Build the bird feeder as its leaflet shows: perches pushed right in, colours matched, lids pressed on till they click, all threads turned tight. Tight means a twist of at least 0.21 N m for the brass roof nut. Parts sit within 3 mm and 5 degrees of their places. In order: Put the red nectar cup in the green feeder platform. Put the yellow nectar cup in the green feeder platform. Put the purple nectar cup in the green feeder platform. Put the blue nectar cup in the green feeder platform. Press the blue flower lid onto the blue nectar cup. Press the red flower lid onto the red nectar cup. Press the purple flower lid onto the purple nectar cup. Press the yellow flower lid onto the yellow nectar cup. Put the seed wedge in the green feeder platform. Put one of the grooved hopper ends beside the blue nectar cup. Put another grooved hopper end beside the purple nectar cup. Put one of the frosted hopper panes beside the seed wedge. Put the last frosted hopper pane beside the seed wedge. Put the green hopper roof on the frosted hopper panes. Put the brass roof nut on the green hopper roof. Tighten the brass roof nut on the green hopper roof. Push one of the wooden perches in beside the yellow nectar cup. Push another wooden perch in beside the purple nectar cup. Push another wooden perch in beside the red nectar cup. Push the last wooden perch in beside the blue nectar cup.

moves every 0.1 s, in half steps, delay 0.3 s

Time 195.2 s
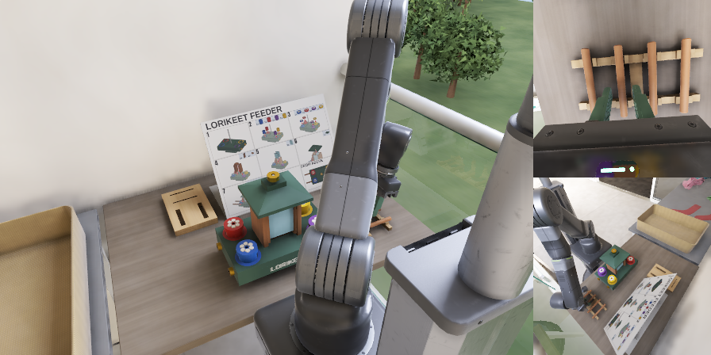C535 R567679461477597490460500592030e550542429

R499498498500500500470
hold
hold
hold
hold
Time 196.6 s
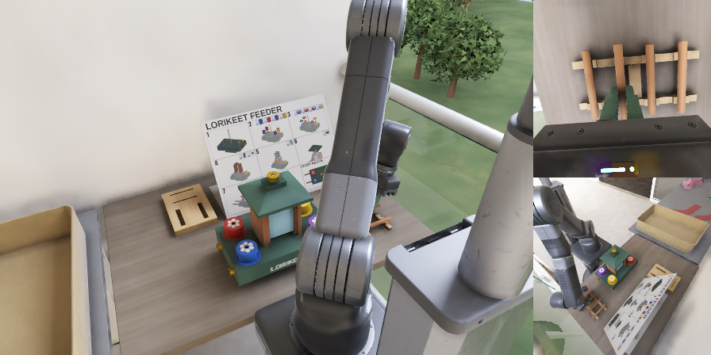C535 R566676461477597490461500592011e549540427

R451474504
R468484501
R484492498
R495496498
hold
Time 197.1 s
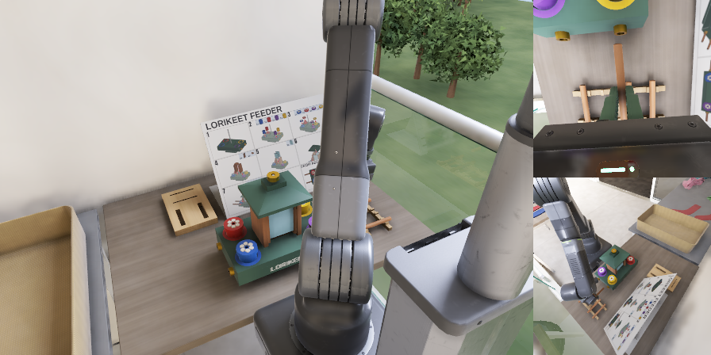C535 R548665463478597490459501591011e536532420

hold
R499518498500498500500
R497536497
R497542497
R496536495
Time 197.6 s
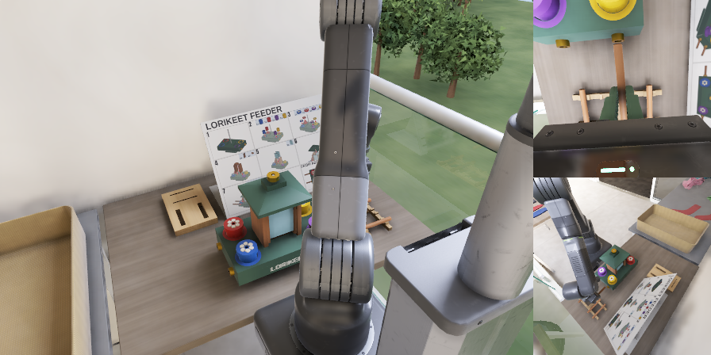C535 R547664463478597489459500591011e535532420

R493522494
R488510492
R485502491
R485500491
R489498494
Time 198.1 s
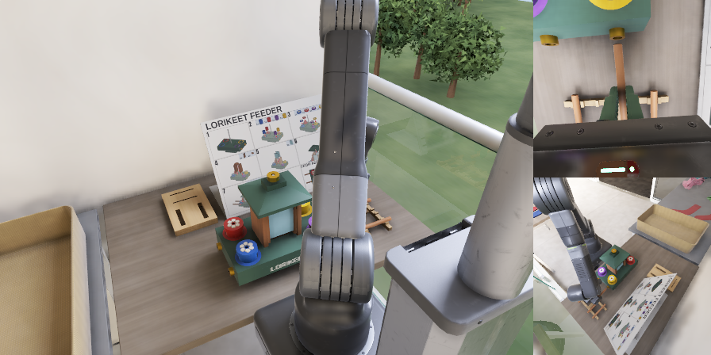C535 R546673462478597489458501591011e536537426

hold
hold
hold
R483500490
R465500480
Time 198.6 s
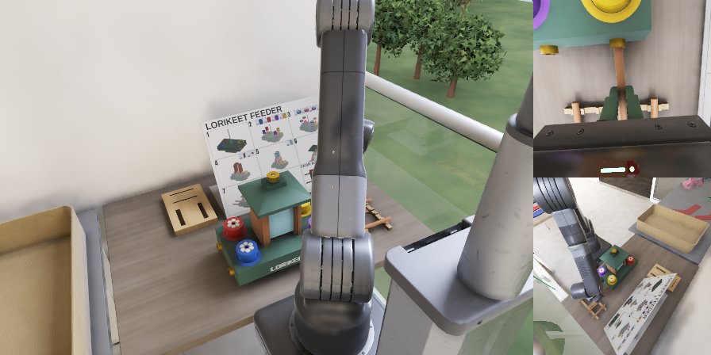C535 R543674461478597489458500591011e534536426

R458498479
R461498480
R469498483
R477498488
R488498492501498502500
hold
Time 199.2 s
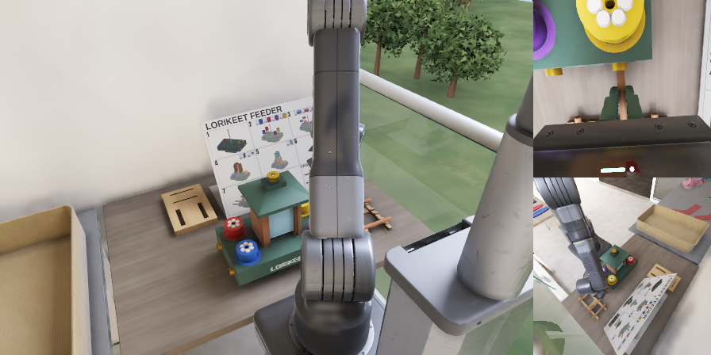C535 R535674457478597489458501591011e530535424

hold
R496498495498500501513
hold
hold
hold
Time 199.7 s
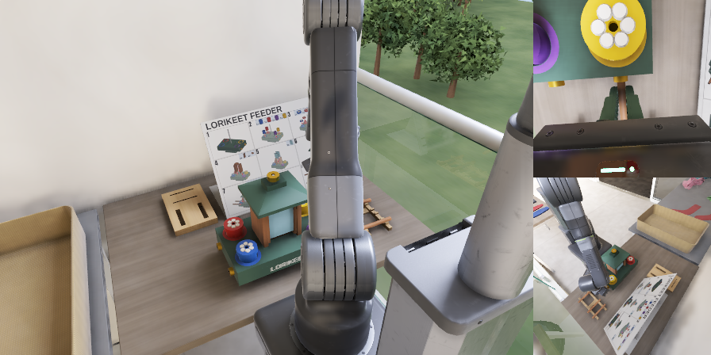C535 R532674456478597490458500591011e528534423

hold
hold
hold
hold
hold
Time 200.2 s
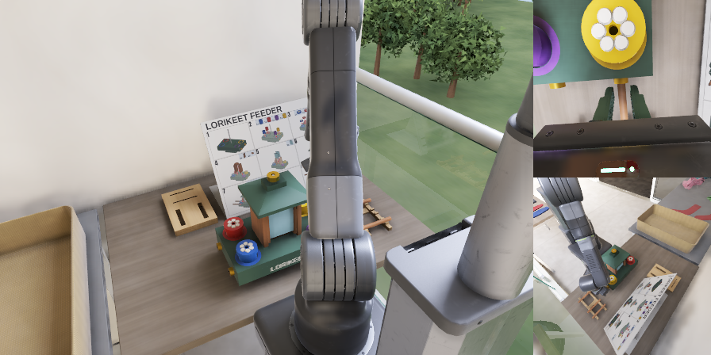C535 R532674456478597489458500591024e528534423

R501484497
R505468498500500500506
R530454493
R558450488500502500500
R581468484
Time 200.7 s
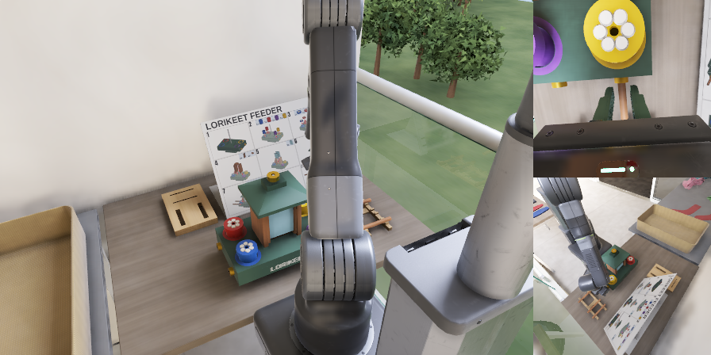C535 R532672456477597489458500591024e528533422

R591494484
R596514484502502499500
R597522482
R589524483499502498500
R577522486
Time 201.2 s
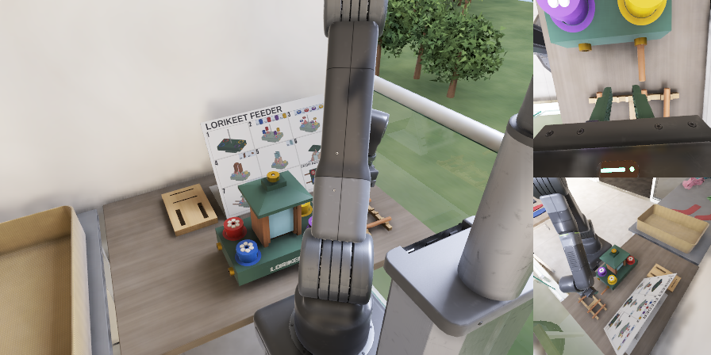C535 R551665453477597489459500591030e537529415

R554516489
R534508492
R514502496
hold
hold
